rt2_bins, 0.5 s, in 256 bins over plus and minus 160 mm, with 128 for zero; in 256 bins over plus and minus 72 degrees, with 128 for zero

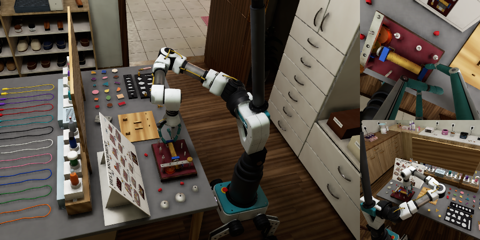R 449 -92 65, 0 -2 -100, -1 -100 2, 56, tips 0 53 154, 23 10 200, -23 10 200. Base. Camera 758 982 1228, -23 -71 -67, -96 26 6

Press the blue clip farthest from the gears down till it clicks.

0 128 128 128 128 128 128 156 128 128 128 143 134 130 114 134 130 128 128 128
